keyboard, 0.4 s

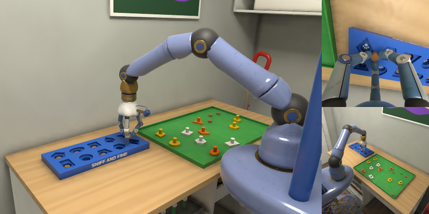R -109 483 1051, 1 100 1, -90 1 -44, 18, tips 0 -18 145, 15 8 145, -14 8 145. Base. Camera 553, 2 32 95, 100 -5 0

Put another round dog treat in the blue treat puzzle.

> a31 f16 s23 x15
